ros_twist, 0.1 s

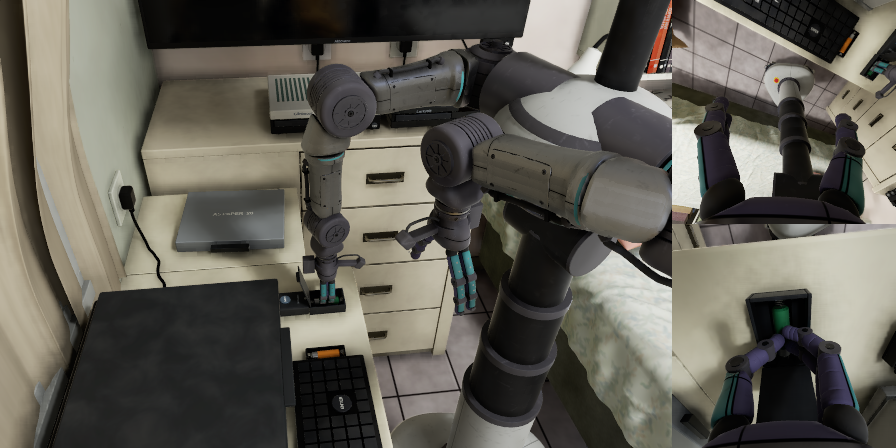R 278 -226 25, 0 0 -100, 33 94 0, 0, tips 0 -5 95, 8 4 95, -8 5 97. L 272 64 317, 0 0 -100, 0 -100 0, 83, tips 0 50 96, 8 -49 97, -8 -49 97. Camera 593 415 750, -37 -70 -61, -89 45 1

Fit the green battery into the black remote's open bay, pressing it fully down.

right_twist: {linear: {x: -0.001, y: 0.001, z: -0.030}, angular: {x: 0.00, y: 0.00, z: 0.00}}
right_gripper: {position: 0.001}
right_thumb: {thumb_x: 0.000, thumb_y: 0.000, thumb_z: 0.000}
right_index: {index_x: 0.000, index_y: 0.000, index_z: 0.000}
right_middle: {middle_x: 0.000, middle_y: -0.010, middle_z: -0.001}
left_twist: {linear: {x: -0.004, y: 0.001, z: 0.001}, angular: {x: 0.00, y: 0.00, z: 0.00}}
left_gripper: {position: 0.083}
left_thumb: {thumb_x: 0.000, thumb_y: 0.000, thumb_z: 0.000}
left_index: {index_x: 0.000, index_y: 0.000, index_z: 0.000}
left_middle: {middle_x: 0.000, middle_y: 0.000, middle_z: 0.000}
